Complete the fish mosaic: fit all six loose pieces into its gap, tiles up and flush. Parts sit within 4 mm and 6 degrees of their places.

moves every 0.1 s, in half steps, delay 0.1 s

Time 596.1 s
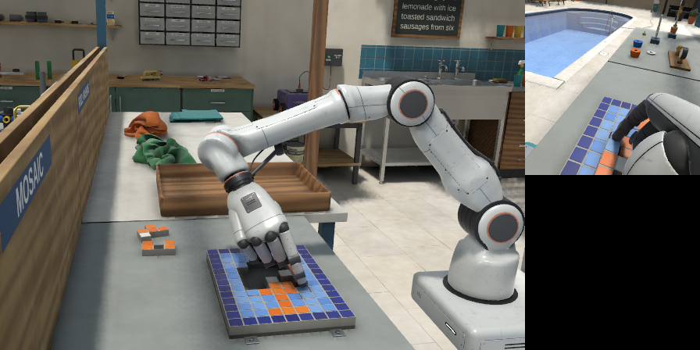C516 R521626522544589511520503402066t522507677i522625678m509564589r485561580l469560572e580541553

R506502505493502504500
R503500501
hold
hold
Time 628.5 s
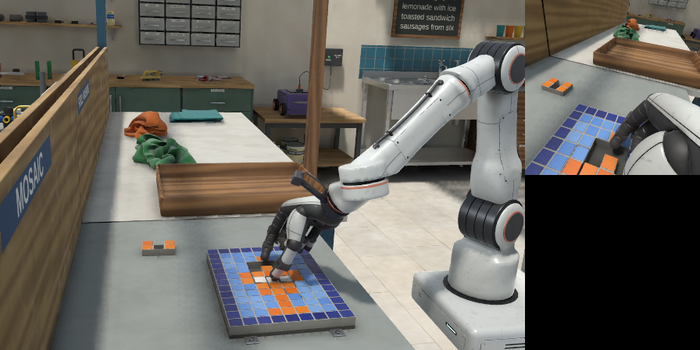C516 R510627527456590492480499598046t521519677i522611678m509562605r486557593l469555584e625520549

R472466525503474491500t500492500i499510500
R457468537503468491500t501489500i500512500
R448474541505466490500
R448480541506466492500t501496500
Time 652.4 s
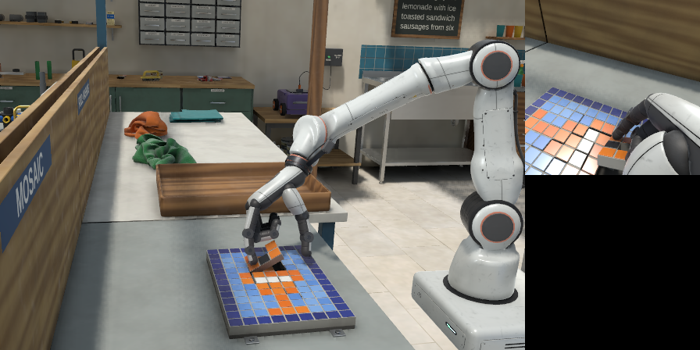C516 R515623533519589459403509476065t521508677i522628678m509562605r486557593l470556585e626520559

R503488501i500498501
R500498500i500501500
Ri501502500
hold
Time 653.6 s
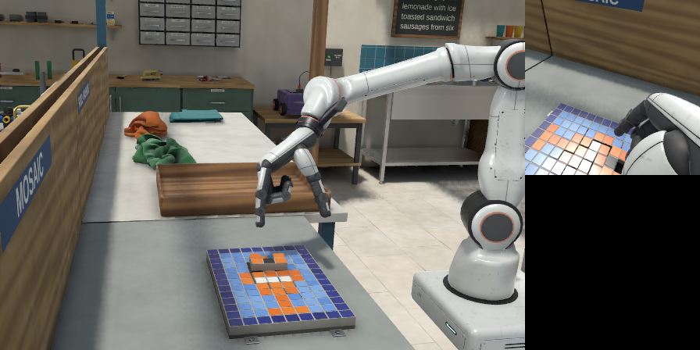C516 R521599534519589459403510476087t521492677i521640678m509562605r486557593l470556585e638519557

R522450504
R513476502
Ri500501500
hold
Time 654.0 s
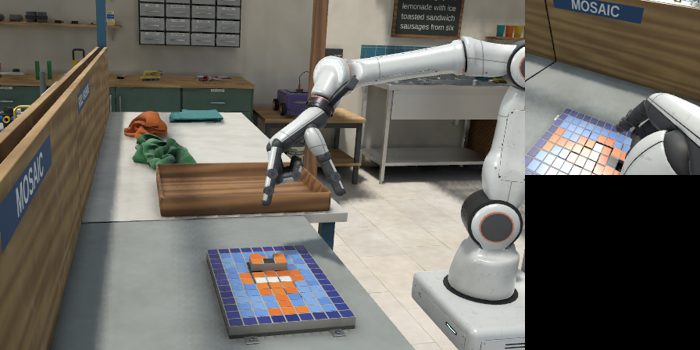C516 R525590535520589459403510476099t521484675i521648676m509562605r486557593l470556585e645519556

hold
hold
hold
R491514505501502504500
R480532510504506505500t500503501i500497501
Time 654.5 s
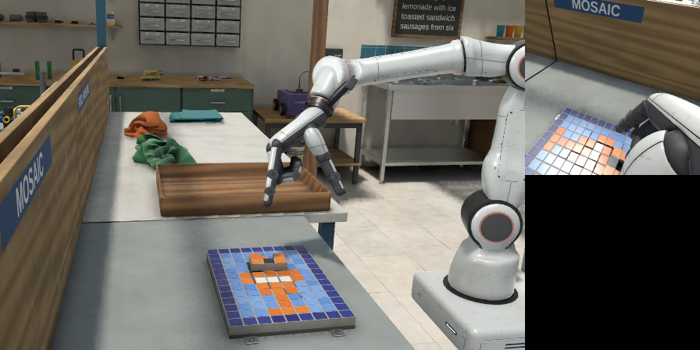C516 R525590535520589459404511475099t521484675i521646677m509562605r486557593l470556585e645519556

R469552516507508508500t500508501i500491501
R462564518508508512500t500511501i500488501
R460572519509510514500t500512501i500489500
R463572516509510514500t500512500i500489500
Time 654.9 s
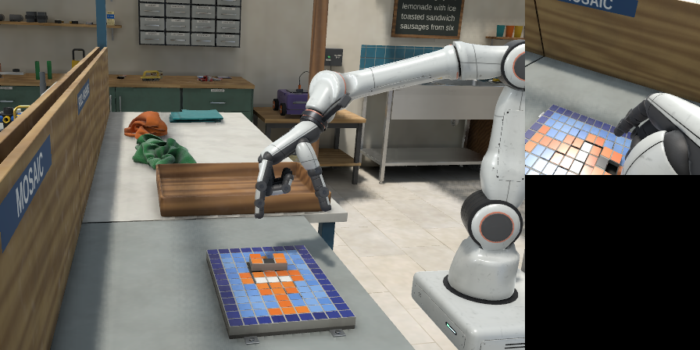C516 R518600538513592462402506480085t521493677i522636678m509562605r486557593l470556585e641519557

R471558507505510511500t500511500i500496500
R482542502505508509500t500504500i500496500
R492522500t500504500i500497500
Rm500500499l500500499
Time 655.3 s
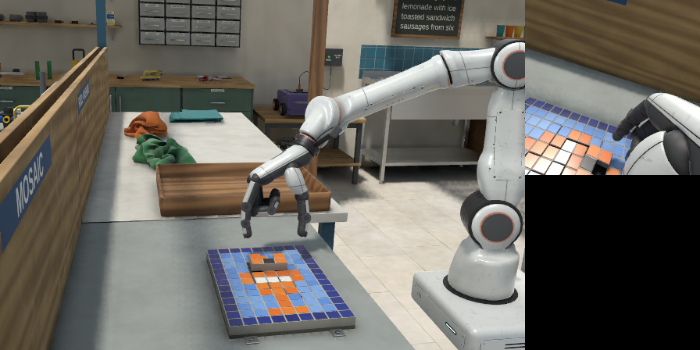C516 R511614540505594465401500486068t521505677i522627678m509562605r486557593l470556585e637519557

Rt500513500i500489500m500500496r500501497l500500497
R502498499t500499500i500501500m499500500r500500501l501500500
Rt500498500i500502500m500500502l500500501
Rr500500502
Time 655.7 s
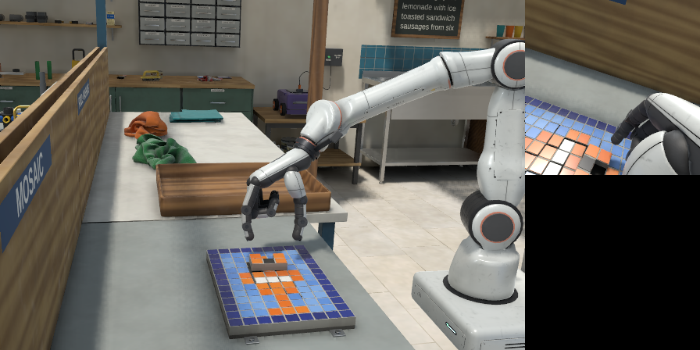C516 R511615540503594466401499487056t521513677i522619678m509562603r486557592l470556583e637519557

R498502494
R495508485
R493516477
R494524473500502500500
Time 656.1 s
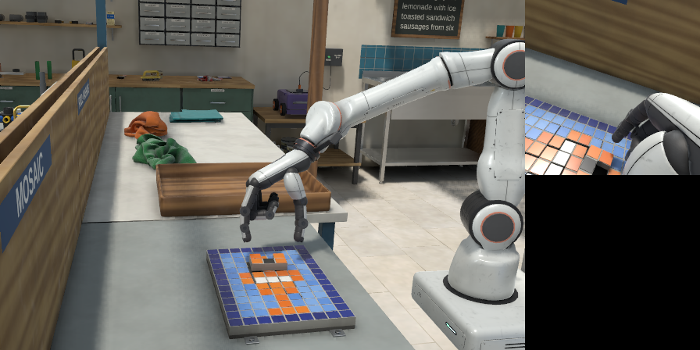C516 R510615539503594466401499487063t521509677i522624678m509562606r486557594l469556585e636519557

R495526478
R496524489
R498524494
R501526497
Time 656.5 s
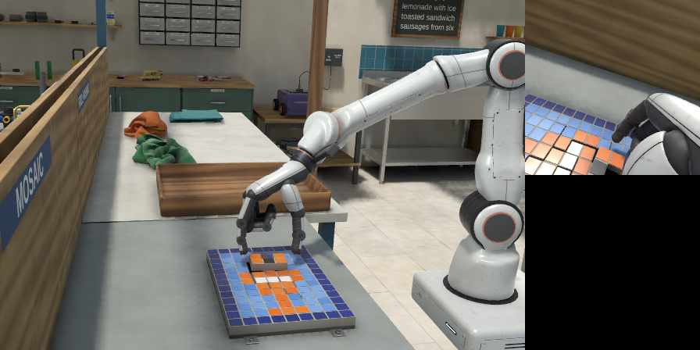C516 R509620534503594466401499488063t521509677i522624678m509562606r486557594l469556585e633519558

R502526499
R501522502
R501514502
hold
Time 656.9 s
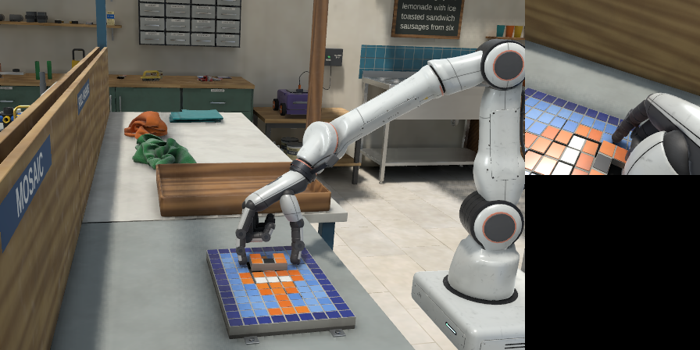C516 R508626533503594466401499488063t522508677i522624678m509562606r486557594l469556585e630519558

hold
R504496499
R504488499t498500500
R502488499
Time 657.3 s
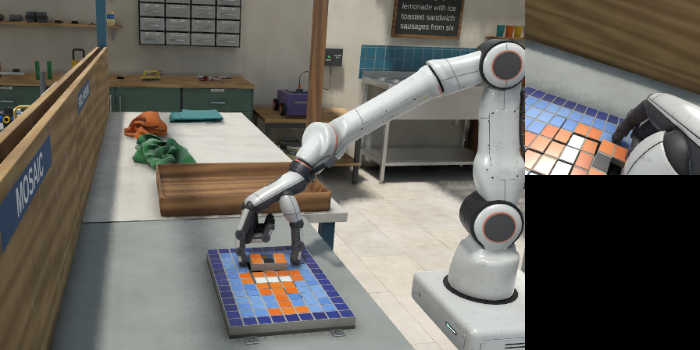C516 R509627534504594466401500488063t522509677i522624678m509562606r486557594l469556585e630519558

hold
hold
Rt501500500i500501500
Rt501507500i500494500m500500498r500500498l501500499
Rt501501500i500499500m499500500r499500500l501500500
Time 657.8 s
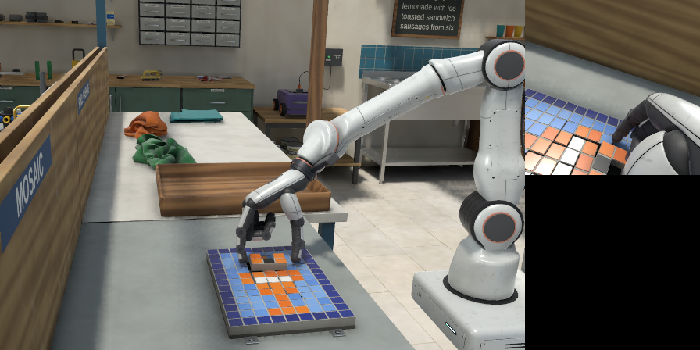C516 R509625533503594466401499488063t521508677i522624678m509562606r486557594l469556585e631519558

Rt500505500i500495500m500500499r500500499
Rt500499500i500501500m500500501r500500501
hold
Rt500503500i500497500
Ri500497500
Rt500504500i500497500
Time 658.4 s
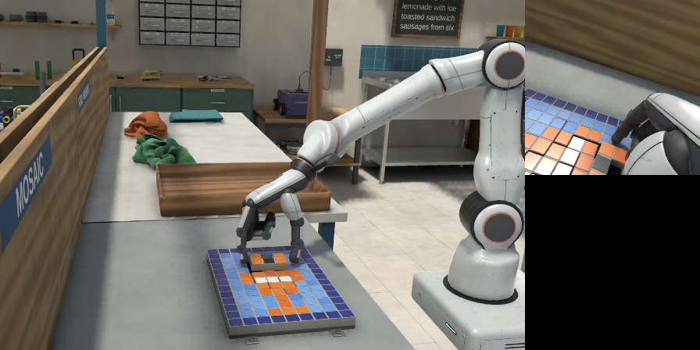C516 R509625533503594466401499488057t522512677i522620678m509562606r486557594l470556585e631519558

Rt500504500i500496500
Rt500504500
Rt500504500i500496500
Rt500504500i500495500
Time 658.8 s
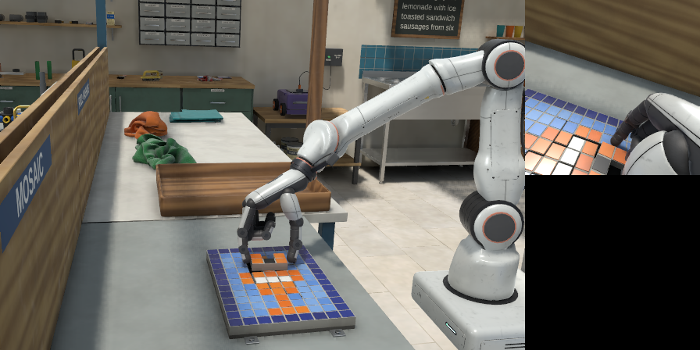C516 R509625533503594466401499488049t522518677i522615679m509562606r486557594l470556585e631519558

Rt500505499i500495499m500500499r500500499
Rt500516498i501484498m500500496r500501496l500501497
Rt501526496i502474496m500499495r500500496l501500496
Rt502528496i503472496m500500495r500500496l501501496
Rt502531495i503470495m500500495r500500496l501501496
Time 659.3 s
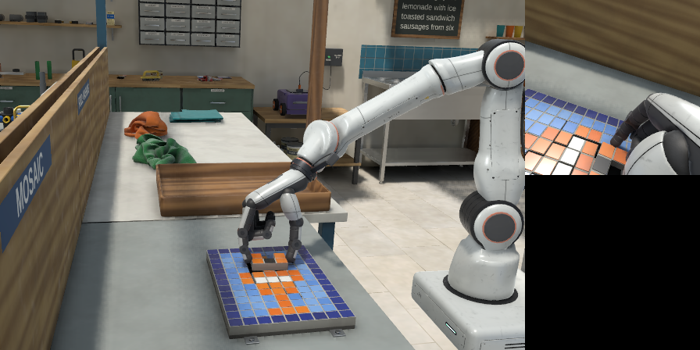C516 R509625533503594466401499488046t521520676i521613678m509562602r486557591l470556582e631519558

Rm500500496r500500496
Rm500500496r500501496l500501497
Rm500500496r500501496l500501497
R501492502500504500500m500500496r500501496l500501497
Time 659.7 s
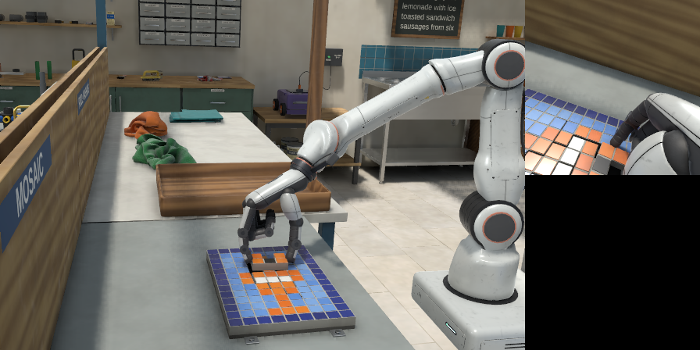C516 R509625533503594466401499488045t521520677i522612678m509562596r486557586l470557578e631519558

R503482501500510500500t503531495m500500496r499501496l500501497
R503476501500518500500
R504478501500528500500m500502497r499502498l500501498
R504478501500534500500
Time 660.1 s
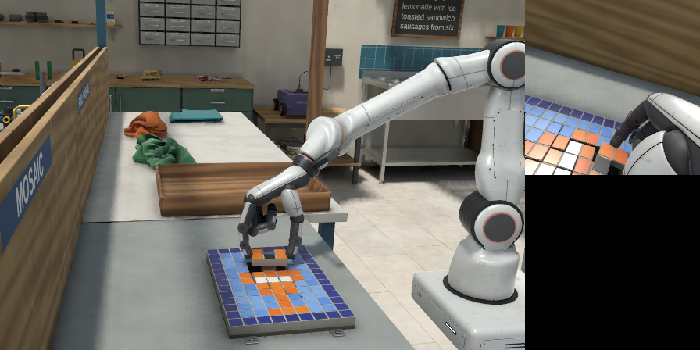C516 R509622534501594466400499496045t521520677i522612678m509562591r486559581l469559574e635519557

R504482499497532499500
R502486499499530498500r500502499
R503490501500528500500
R503490501500528500500
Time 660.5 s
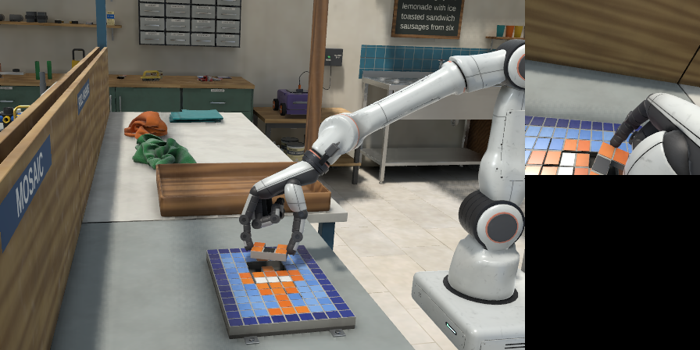C516 R509619534493594466402500520046t521520677i522612678m509564589r485560580l469560573e642519557

R503490501499528498500
R502490499499528498500
R502490499500528500500
R502490499500530500500
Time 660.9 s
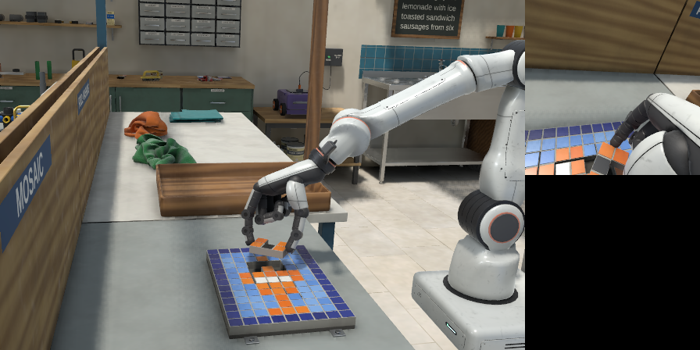C516 R509617534486593467408501540046t521520677i522612678m509564589r486561579l469560572e646519558

R502490499498534501500
R502490499498536501500
R502490499497538499500
R500490500497538499500
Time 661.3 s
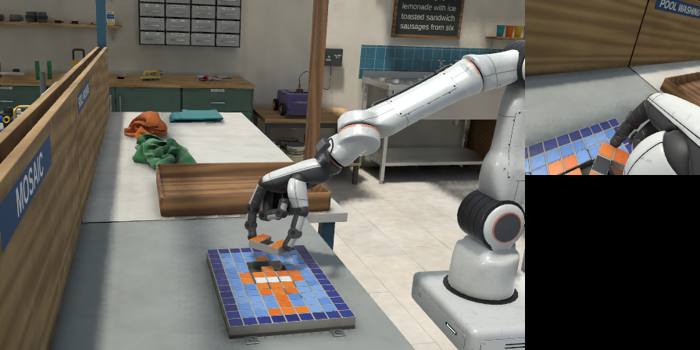C516 R509615533478593470421501562046t521520677i522612678m509564589r486561579l469560572e646519559

R500490500500538500500
R502490499500536500500
R504490499497536499500
R504492499497536499500
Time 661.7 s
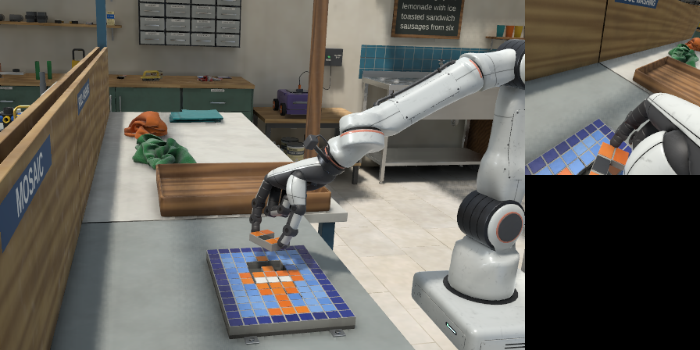C516 R509612533470593477442501581046t521520677i522612678m509564589r486561579l469560572e643519559

R501492497497536499500
R501492497497538499500
R501492497497538499500
R501498497497536499500
